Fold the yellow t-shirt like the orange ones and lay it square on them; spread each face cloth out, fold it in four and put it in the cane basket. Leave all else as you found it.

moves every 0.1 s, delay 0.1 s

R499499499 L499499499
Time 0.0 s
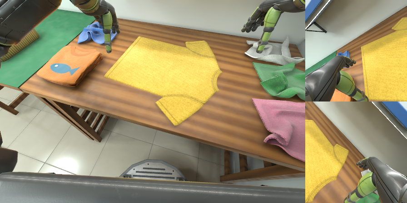C556 R579560347500600499505501600096t515488623i521606624m504606625r487607622l472604602e620554276 L465564354500600499494499400096t515512623i521394624m504394625r487393622l472396602e399546301 E503556

E491499
E467495
L500499499 E434491
E401486
E377483
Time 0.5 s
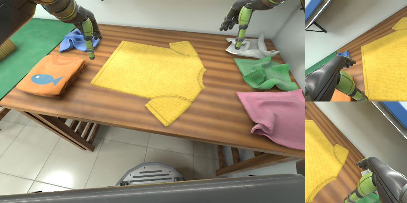C555 R558560358500600499489501599096t515488623i521606624m504606625r487607622l472604602e610555295 L445565347500600499511499401096t515512623i521394624m504394625r487393622l472396602e389547283 E493555

E368481
E374482
E396485
E429490
hold
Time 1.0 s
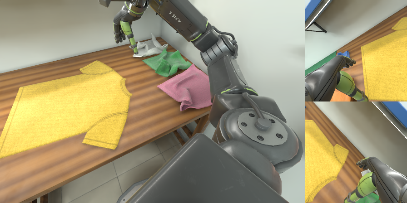C550 R468562367501600499431501572096t515488623i521606624m504606625r487607622l472604602e548557347 L385567289500600499569499427096t515512623i521394624m504394625r487393622l472396602e378549204 E456549

hold
hold
hold
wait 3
E507499
E526498
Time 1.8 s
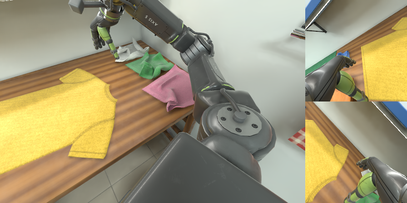C549 R456562363501600499425501566096t515488623i521606624m504606625r487607622l472604602e537557351 L380567278500600499575499434096t515512623i521394624m504394625r487393622l472396602e381549194 E451549

E553495
E583493
E612490
E636488
E653486
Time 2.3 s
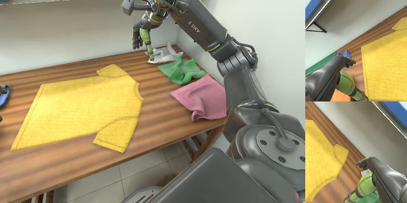C547 R500563370500600499449501586096t515488623i521606624m504606625r487607622l472604602e573558333 L401568312500600499551499414096t515512623i521394624m504394625r487393622l472396602e376550231 E469547

E662486
E665486
E659486
E646487
E625489
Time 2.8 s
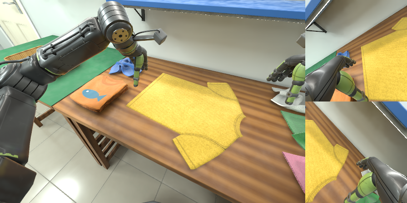C543 R607565319499600499531501595096t515488623i521606624m504606625r487607622l472604602e628559240 L499570356499600499469499405096t515512623i521394624m504394625r487393622l472396602e422551322 E518543

E599491
E568494
hold
hold
hold
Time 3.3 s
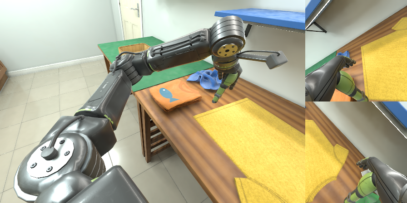C540 R639566254499600499574501567096t515488623i521606624m504606625r487607622l472604602e618560175 L563571339499600500426499433096t515512623i521394624m504394625r487393622l472396602e479553348 E548540

hold
hold
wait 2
B499502497
B495512486
B490527468
